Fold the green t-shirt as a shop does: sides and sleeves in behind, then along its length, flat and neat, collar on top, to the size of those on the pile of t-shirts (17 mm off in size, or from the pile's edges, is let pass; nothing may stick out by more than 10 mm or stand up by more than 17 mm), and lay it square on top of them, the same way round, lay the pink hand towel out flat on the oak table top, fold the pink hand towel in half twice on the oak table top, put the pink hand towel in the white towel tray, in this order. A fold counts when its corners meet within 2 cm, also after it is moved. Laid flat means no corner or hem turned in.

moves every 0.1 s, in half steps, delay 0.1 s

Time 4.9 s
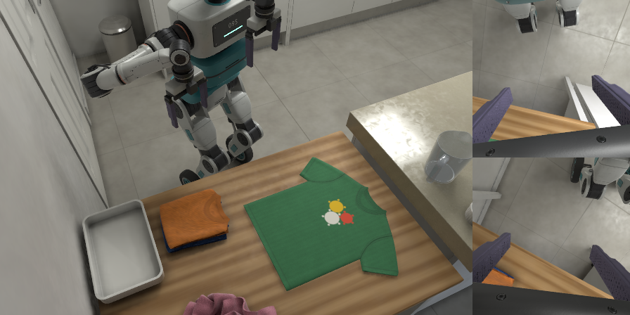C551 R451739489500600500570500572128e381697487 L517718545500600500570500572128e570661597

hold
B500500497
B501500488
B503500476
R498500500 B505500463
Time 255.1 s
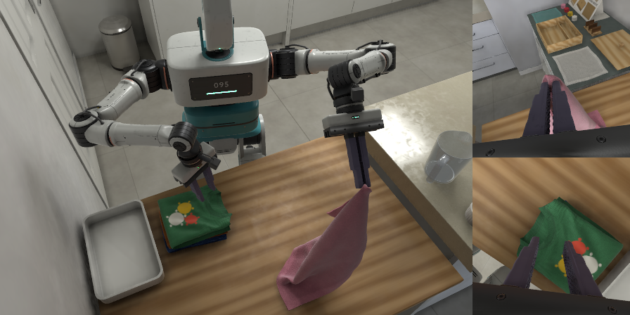C551 R470744409514599501435510425039e389692430 L568683372514557419401500483005e601674481

R465500503500510500500 L452500471500510502500 B500500524
R465500502500508500500 L450498472498510500500 B500500525
R463500503500508500500 L448500472498510500500 B500500525
R462500505500510500500 L451500472500508500500 B500500524
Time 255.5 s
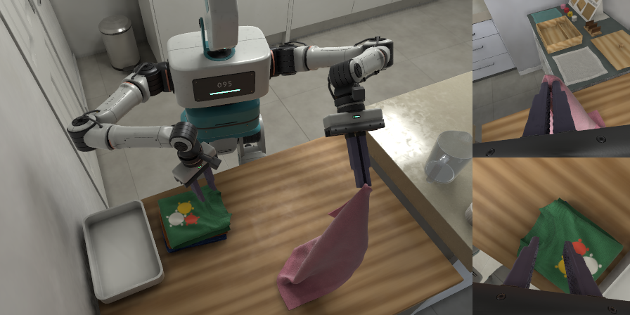C551 R470745409514599500435510425039e389692426 L568683372514557419401500483005e599672484

R462500504502510500500 L449500470500510500500 B500500523
R462500503502510500500 L450498469500510500500e476488474 B500500523
R464500503500510500500 L452500471500508500500 B500500523
R466500503500508500500 L454498473498508499500 B500500522
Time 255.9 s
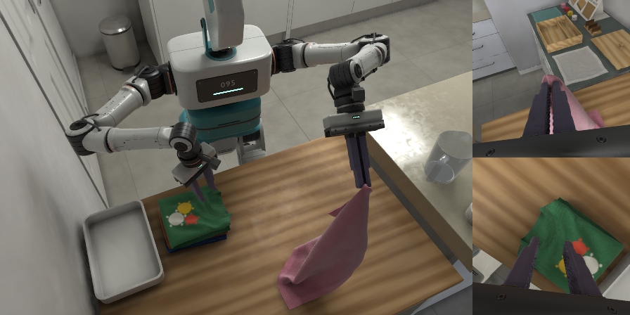C551 R470745409514599501434510425039e388693423 L568683372514558419401500483005e597670486

R466500502500508500500 L454500474498510499500 B500500521
R466500502499508502500 L454500473500510500500 B500500520
R468500502499508502500 L456500475499508502500 B500500520
R469500504500508500500 L458498475500508500500 B500500519
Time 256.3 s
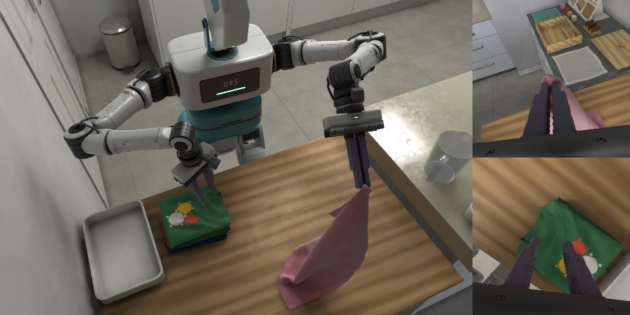C551 R470745409514599500434509425039e388694421 L568683372514557419401500483005e594669488

R469500503502508501500 L461498477498508499500 B500500517
R471500502502508501500 L461500479498508499500 B500500516
R473500502500508500500 L463500479500506500500 B500500515
R475500503500506500500 L465500479500506500500 B500500513
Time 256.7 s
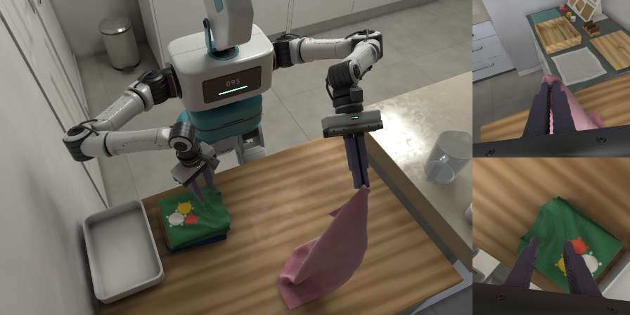C551 R469745409514599501434510426039e387695419 L567683371513557419401500484005e592669489

R478500501500506500500 L468500482500506500500 B500500511
R480500500500506500500 L472500484500506500500 B500500510
R482500501500504500500 L476498485 B500500509
R484500501500504500500 L479498488499504502500 B500500508
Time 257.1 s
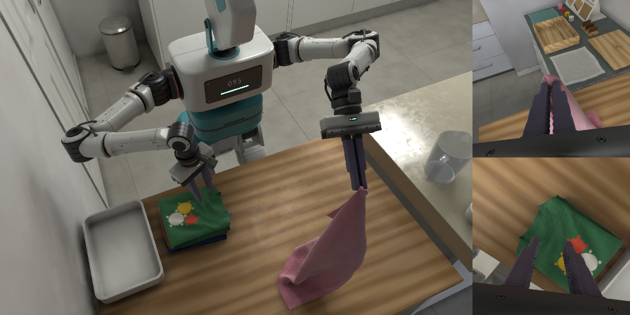C551 R468745409514599500433510426039e386695419 L566683370513557419401500485005e589669489

R486500502 L480498491 B500500506
R488500501500502500500e489494508 L485500491500504500500 B500500504
R490500502500502500500 L486500491
R491500500 L489500495
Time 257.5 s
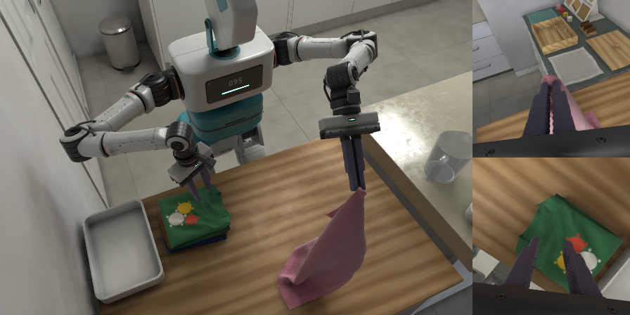C551 R467745409514599500433510427039e385695419 L564683370512558419401500486005e588669488

R494500499500502500500 L493500497498502499500
R497500501 L496500498
R499500502 L498500499
hold
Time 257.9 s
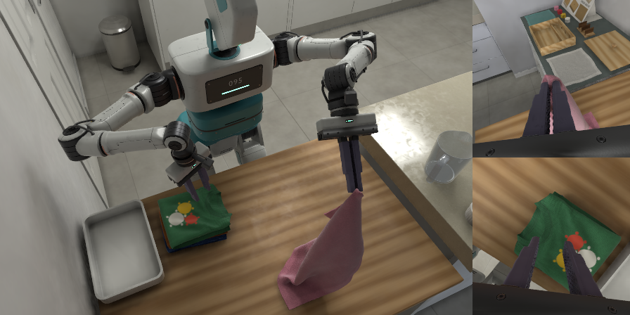C551 R466745409514599500432510427039e384695420 L563683369511557419401500487005e587669488

hold
hold
hold
hold
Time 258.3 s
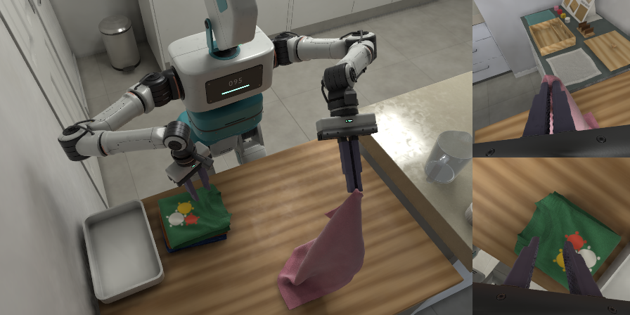C551 R466745410514599500432510427039e384695420 L563683369511557419401500487005e587669487

hold
hold
hold
hold
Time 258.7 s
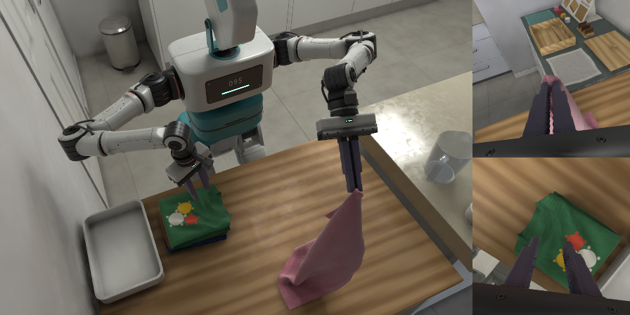C551 R466745410514599500432510427039e384695420 L563683369511557419401500487005e587669488

hold
hold
hold
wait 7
R512500497495500496500
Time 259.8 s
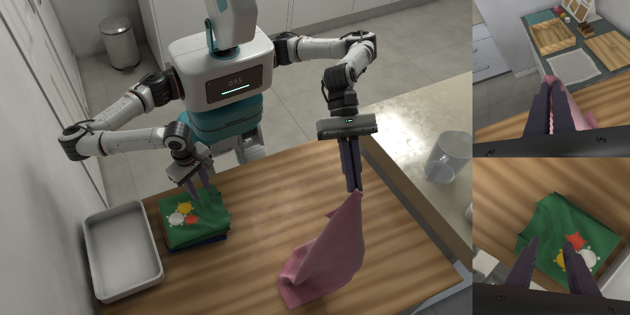C551 R466745410514599500432510427039e384695420 L563683369511557419401500487005e587669488

R526498492491500491500
R542498487486498487500
R557498483482498482500
R568498479477500478500
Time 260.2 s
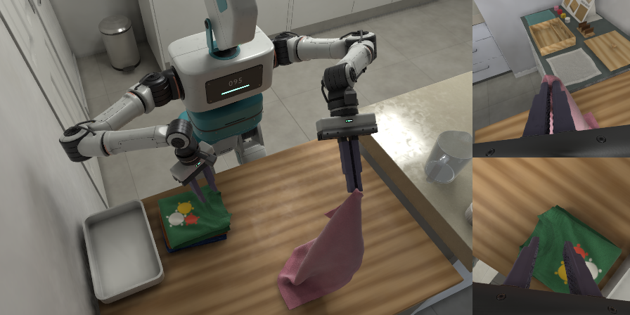C551 R473744407522597493433509426039e385695419 L563683369511557419401500487005e587669488

R570496478476500475500
R570496478476498475500
R571496476476498475500
R573498477476498475500
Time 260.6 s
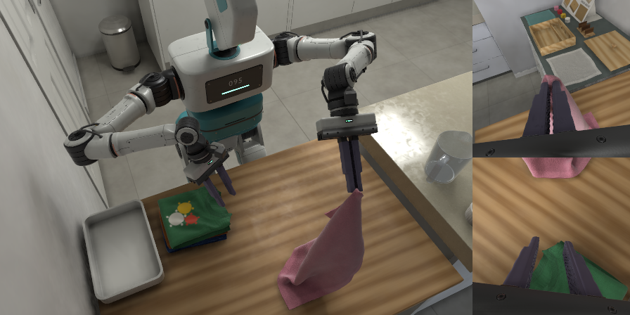C551 R488744403538589476435507424039e388696417 L563683369511557419401500487005e587669488

R573498477476498475497
R571498476476498475500
R571496476475498474500e524518487
R572496479475500474500e527520484
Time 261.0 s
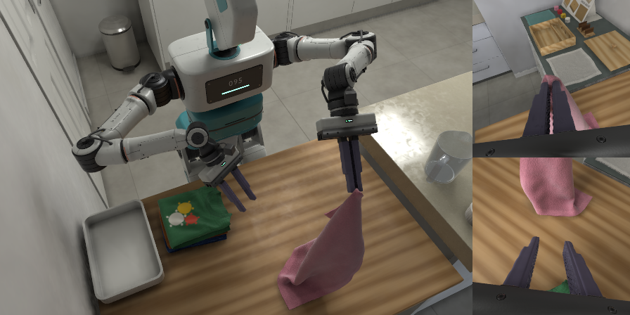C551 R504743397553576462437505422039e393700414 L563683369511557419401500487005e587669488

R572498479476500475500e534528485 Le500502500
R573498477476498475500e536536486
R571496476476498475500
R566496478476498475500
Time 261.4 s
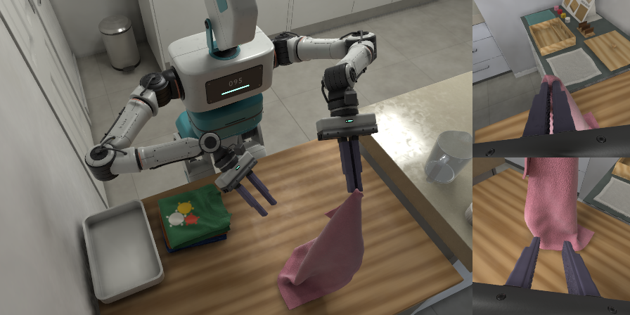C551 R520743393566557451439503421036e400706411 L563683369511557419401500487005e587669487

R561496480479500479500
R549498486484500483500
R534498490488500488500e521568508
R514498494e507564512
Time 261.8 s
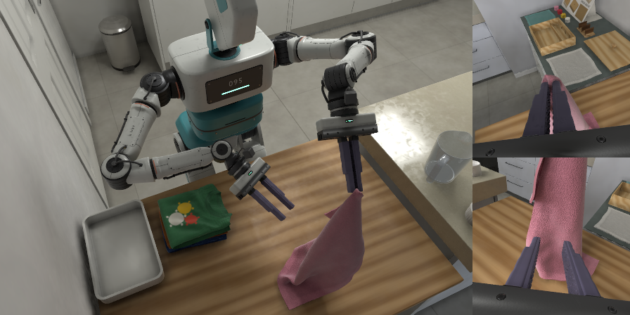C551 R532742389573540445440500420036e409715409 L563683369511557419401500487005e587669487

hold
R499498497498500499500
hold
hold
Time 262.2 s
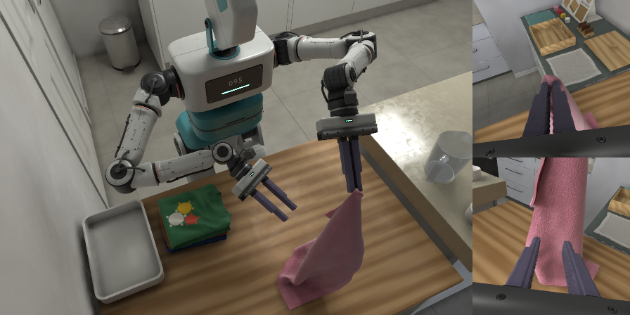C551 R533742389574538444440500420036e410723411 L563683369511557419401500487005e587669487

hold
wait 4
R511496501500502500500e516492494
R522490504500504500500e537474487
R533488514502506501500e548422474
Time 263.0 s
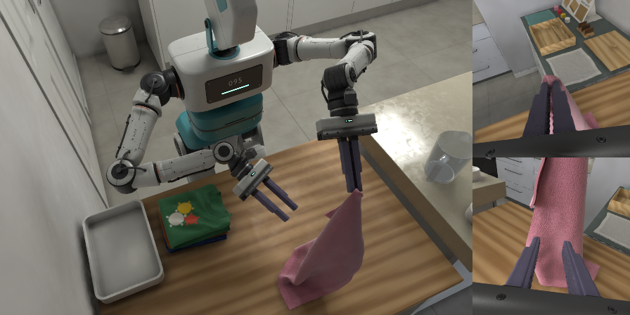C551 R534741389573538443439500421036e411722410 L562683369511557419401500487005e587669487

R525490508500508500500e550374475
R518490495498510499500e544398486
R518490495500510500500e544452497
R532488502502512501500
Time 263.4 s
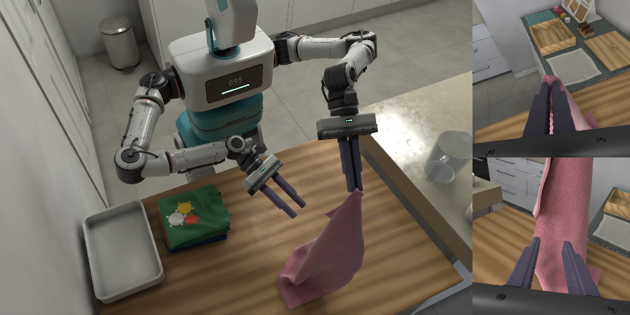C551 R539739389570537439434500425036e421703406 L563683369511557419401500487005e587669488

R548480505500514500500
R556476507500516500500
R552478507500516500500
R540482504500514500500
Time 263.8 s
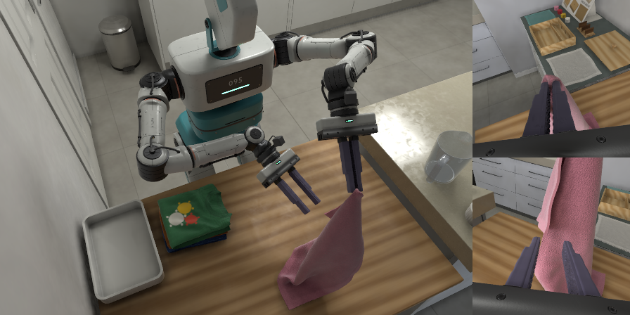C551 R550735390563537432426500433036e437701406 L563683369511557419401500487005e587669487

R528488502500510500500
R514494502
R505498503
hold
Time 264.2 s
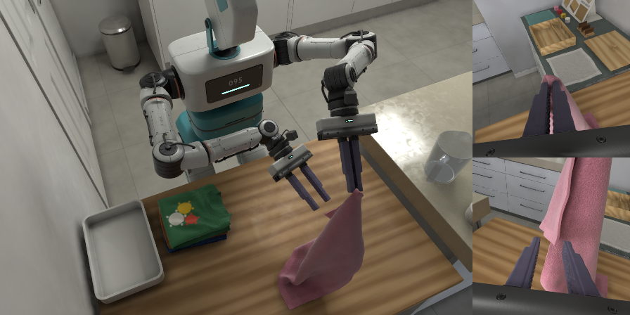C551 R555733391558537428422500437036e447700408 L562683369511557419401500487005e587669487

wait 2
R503502495e504494502
R508506488
R513506482
R518508477
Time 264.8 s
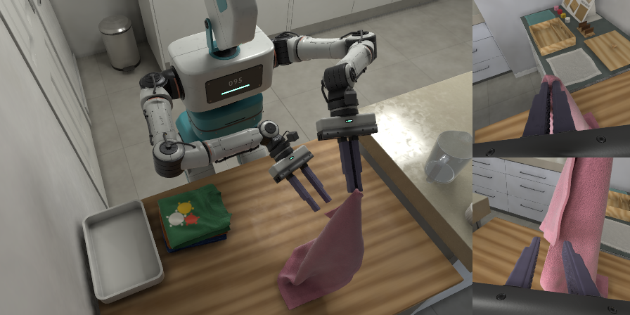C551 R556733390558537428422500437036e448700409 L563683369511557419401500487005e587669488

R519510474
R519510474
R514508480
R511504487
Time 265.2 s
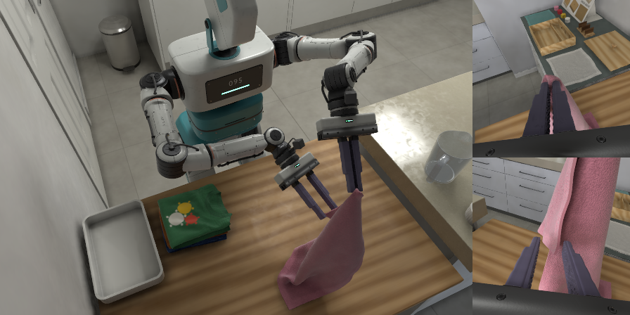C551 R560735384558537428422500437036e450701409 L563683369511557419401500487005e587669487

R505502494
hold
hold
hold
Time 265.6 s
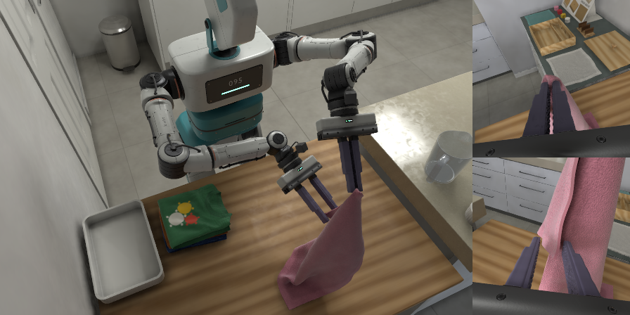C551 R561736383558537428422500437036e450702409 L562683369511557419401500487005e587669487

R500500500500500500464
hold
hold
hold
hold
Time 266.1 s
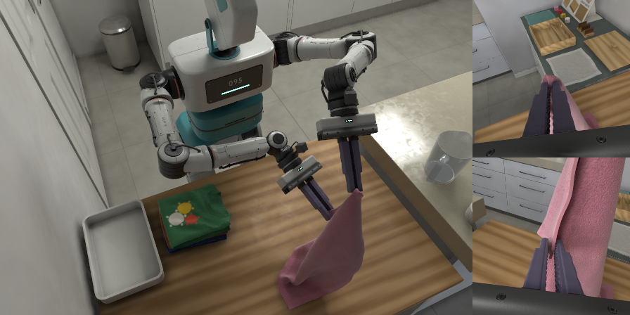C551 R561736383558537428422500437003e450702409 L563683369511557419401500487005e587669487

hold
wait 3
R491492500498498504500 L502496501498498504500
R481486502496496509500 L506494501497494507500
R471478501490494515500 L510490503497490512500
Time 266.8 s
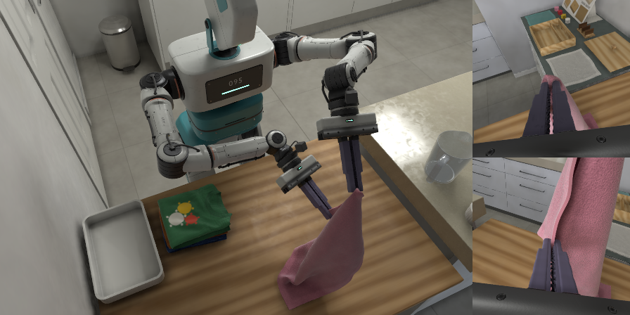C551 R560735383558538428423498436003e450701409 L563683369511557418401498486005e587669488

R462474502489492519500 L513486504495486515500
R455468501487490523500e464454496 L516482503493484519500
R453464500486490524500e461446499 L516482503492484521500
R455460496485490526500 L519482502492484521500
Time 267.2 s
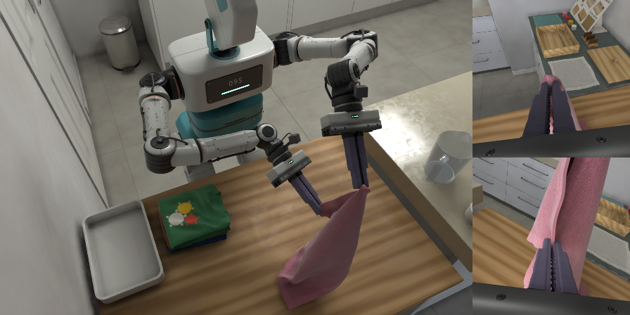C551 R551729383557540428429481432003e443694408 L566680369513555417404485476005e588669489

R459458494485490526500 L519482502492484521500
R461456493486490524500 L518482504492484521500
R464454492486490524500 L518482504493484519500
R468450489486490524500 L518482504493484519500
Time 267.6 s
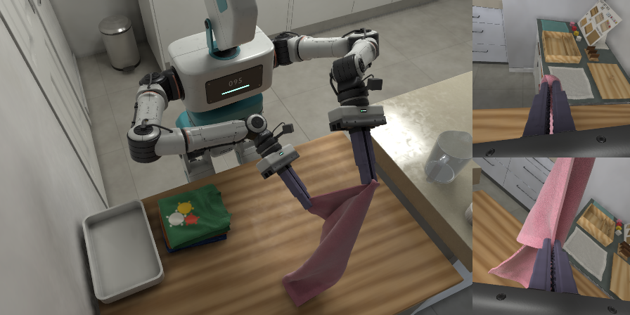C551 R542719382555542428439461430003e435684409 L570676370514552416411469466005e589669490

R470448483484490524500 L518482504492482521500
R474446481483488525500e471456515 L519482502492482521500
R475446479485490526500e474456517 L519482502493484519500
R480444477486490524500e479462516 L518484504493484519500
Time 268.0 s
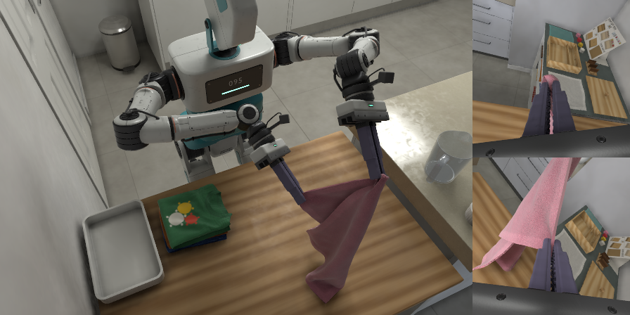C551 R536708378553544428454443432003e428675411 L574672371517550415422454457005e590669491

R483444474487490523500e481468516 L518484504493484519500
R485442471487490523500e486470515 L518484504493484519500
R488442470485490522500e490472515 L518484504493486519500
R495442469485490522500 L516484503492486516500
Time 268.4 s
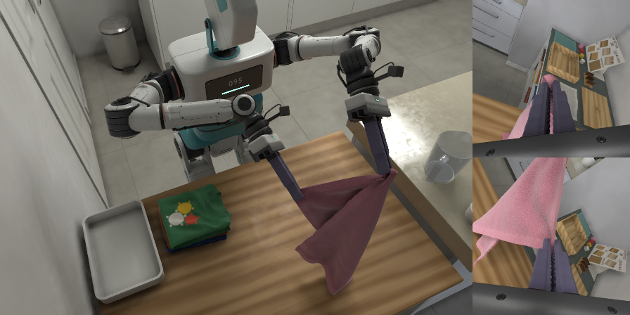C551 R533695372551546427470430435003e424667415 L578669372520549415435442451005e590668492

R499444469486492520500 L514486502493486514500
R501444470487492518500 L513486502495486515500
R502444468489492519500 L514486502494488517495
R505442467489490519500 L514486502495488515500
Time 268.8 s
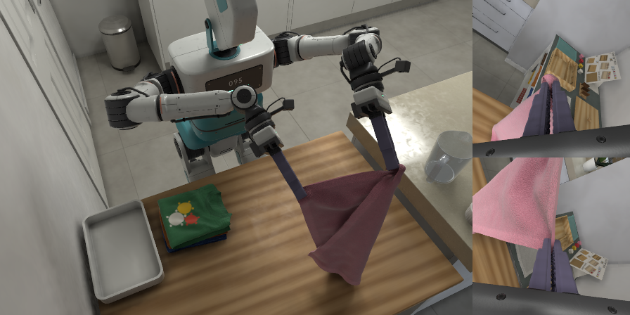C551 R532683365549547426485421440003e425662417 L581666372523547415448432448005e590668492

R510444469487490518500 L516488503495486515500
R513444468487492518500 L513488502495488515500
R515444469489494519500 L513488502495488515500
R517448473490494517500 L513488504496488513500
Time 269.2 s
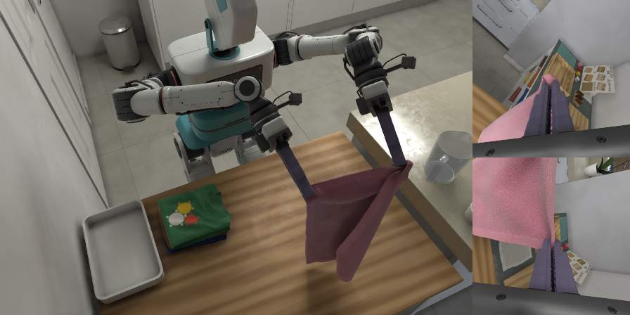C551 R535669358546548425502415447003e432658420 L584663373526547415463424447003e589667492

R517454475489492515500 L512488503495490511500
R510462478490494511500 L508492502496492509500
R507474486495496506500 L506494501497494507500
R503486493496498503500
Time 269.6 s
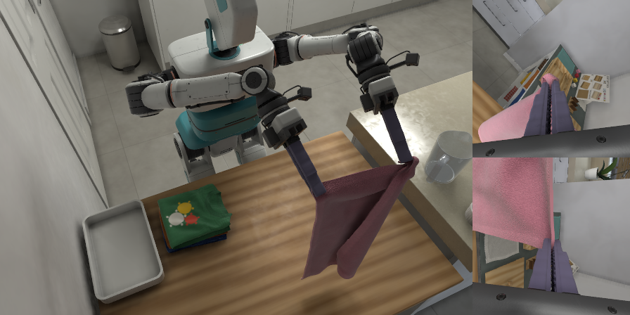C551 R537662353545547424511413452003e438656422 L586661373527546416471421447003e589666492

hold
hold
hold
hold
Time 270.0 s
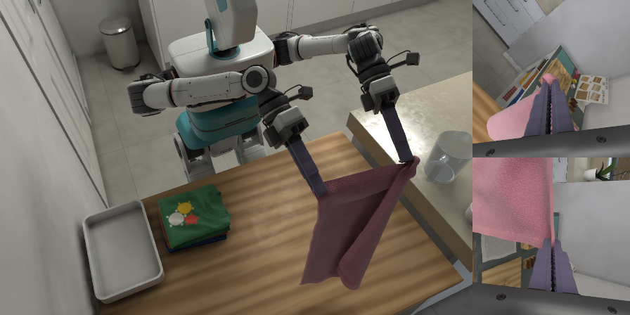C551 R538661353546547424512412453003e439656423 L586661373528546416472420447003e589666492

hold
hold
hold
hold
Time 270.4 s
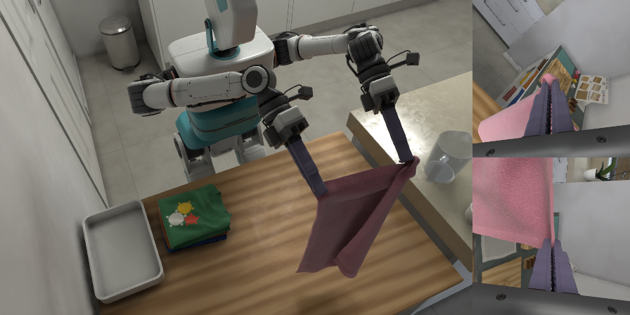C551 R538661353546547424511412453003e439656423 L586661373528546416472420447003e589666492

hold
hold
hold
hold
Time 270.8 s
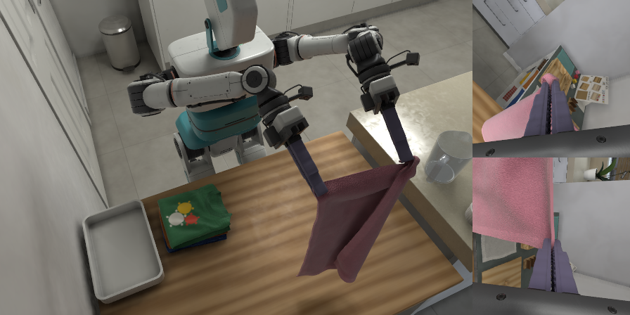C551 R538661353546547424511412453003e439656423 L586661373528546416472420447003e589666492

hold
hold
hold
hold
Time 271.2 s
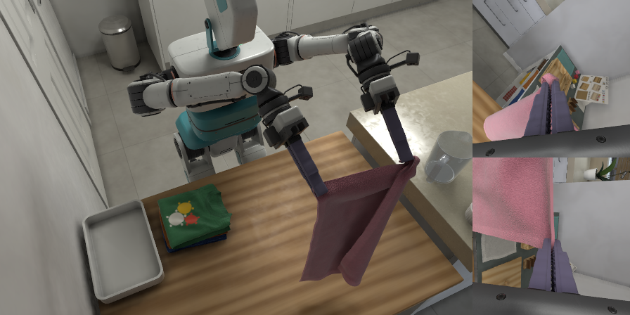C551 R538661353546547424511412453003e439656423 L586661373528546416472420447003e589666492

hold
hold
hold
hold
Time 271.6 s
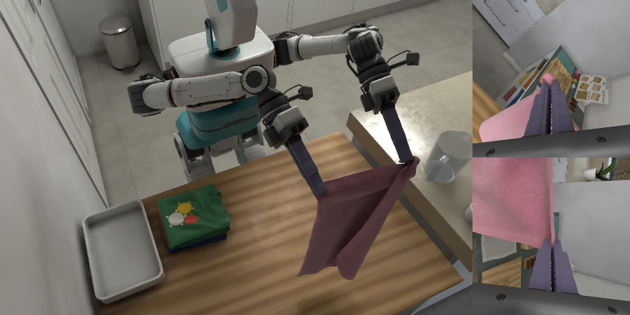C551 R538661353546547424511412453003e439656423 L586661373528546416472420447003e589666492

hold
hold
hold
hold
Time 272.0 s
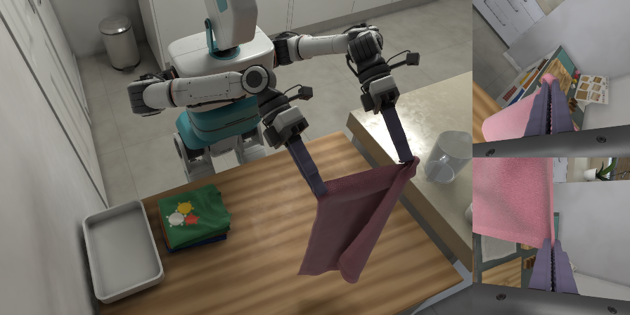C551 R538661353546547424511412453003e439656423 L586661373528546416472420447003e589666492

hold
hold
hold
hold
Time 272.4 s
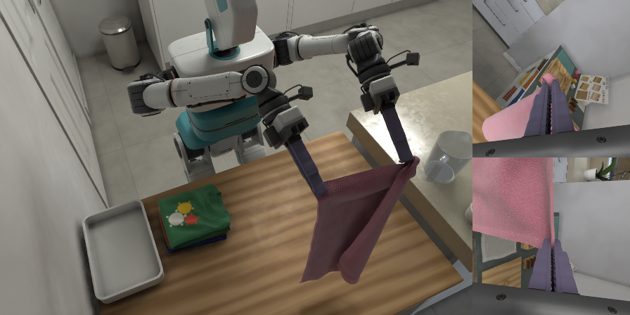C551 R538661353546547424511412453003e439656423 L586661373528546416472420447003e589666492

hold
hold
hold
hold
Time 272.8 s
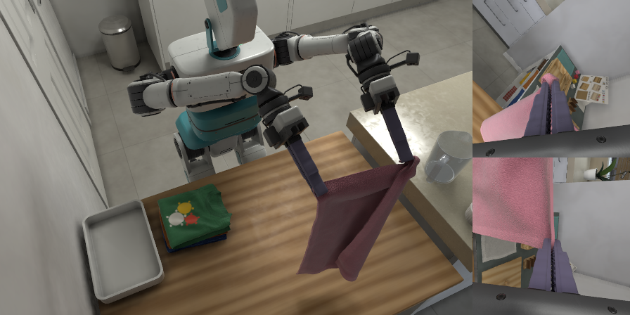C551 R538661353546547424511412453003e439656423 L586661373528546416472420447003e589666492

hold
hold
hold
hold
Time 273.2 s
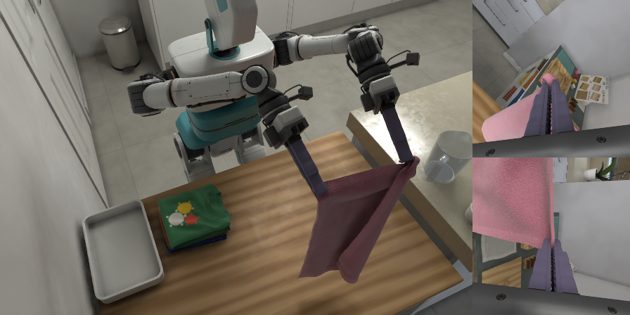C551 R538661353546547424511412453003e439656423 L586661373528546416472420447003e589666492

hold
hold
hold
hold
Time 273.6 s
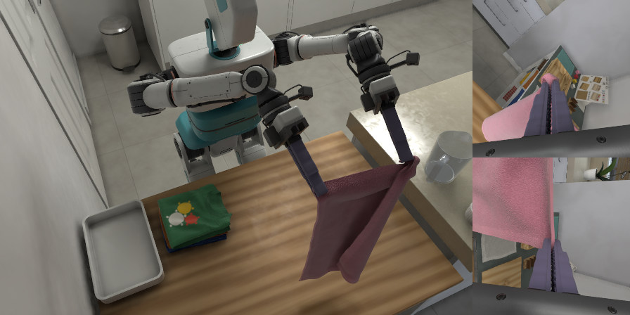C551 R538661353546547424511412453003e439656423 L586661373528546416472420447003e589666492

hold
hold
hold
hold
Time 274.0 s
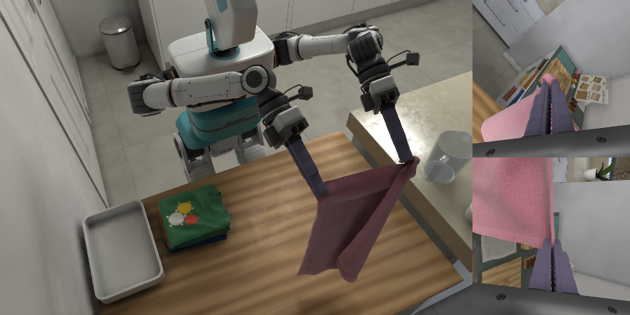C551 R538661353546547424511412453003e439656423 L586661373528546416472420447003e589666492

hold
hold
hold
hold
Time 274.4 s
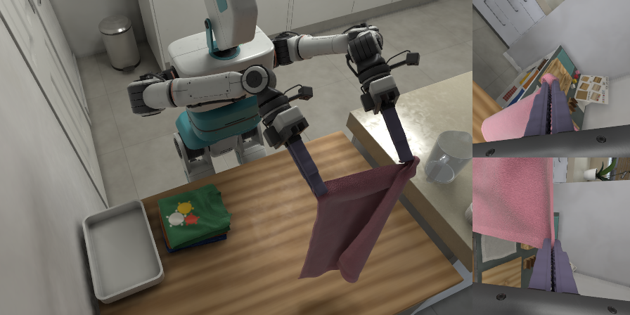C551 R538661353546547424511412453003e439656423 L586661373528546416472420447003e589666492

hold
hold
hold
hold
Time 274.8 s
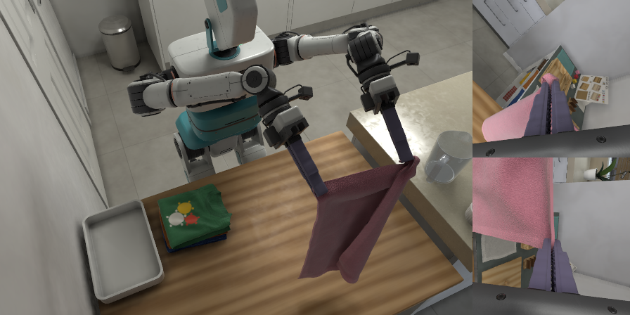C551 R538661353546547424511412453003e439656423 L586661373528546416472420447003e589666492

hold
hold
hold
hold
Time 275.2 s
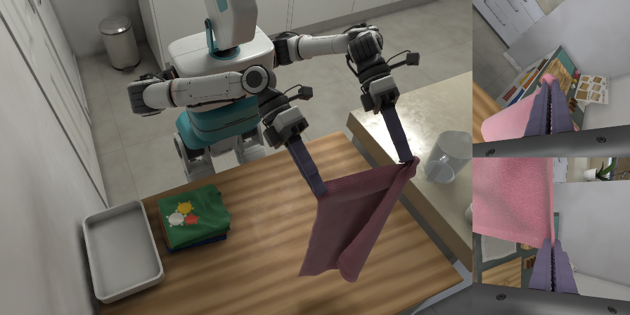C551 R538661353546547424511412453003e439656423 L586661373528546416472420447003e589666492

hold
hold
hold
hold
L500500500502502496500
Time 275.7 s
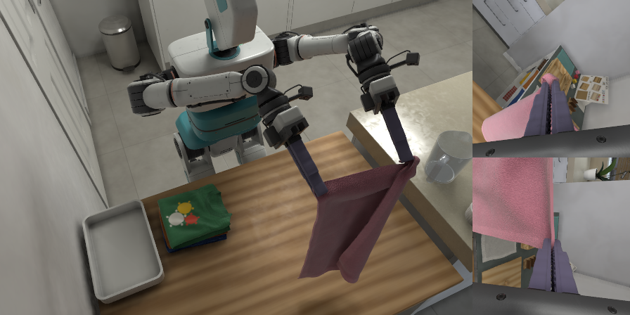C551 R538661353546547424511412453003e439656423 L586661373528546416472420447003e589666492

L500500500504506491500
L500500500506510483500
L500500500509514477500
L500498500510516474500
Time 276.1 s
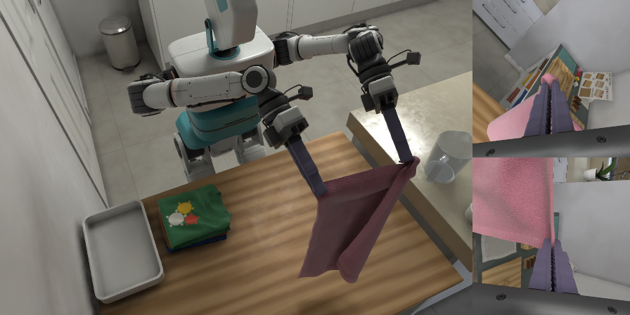C551 R538661353546547424511412453003e439656423 L586661373527547416464424446003e589666492

L500498500512516470500
L500500500510518469500
L500500500510518469500
L502502501510518469500
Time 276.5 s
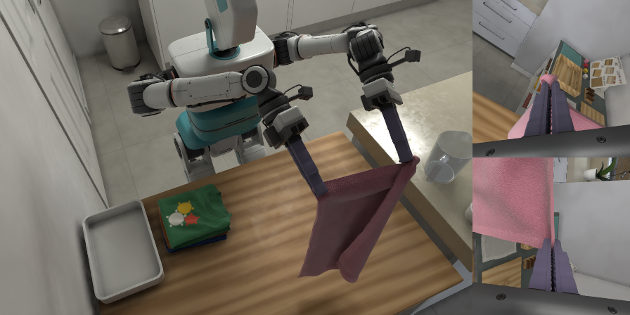C551 R538661353546547424511412453003e439656423 L586660373527548416442438446003e588665492

L500500500513518468500
L500500500513518468500
L497500501510518469500
L500500500510518469500
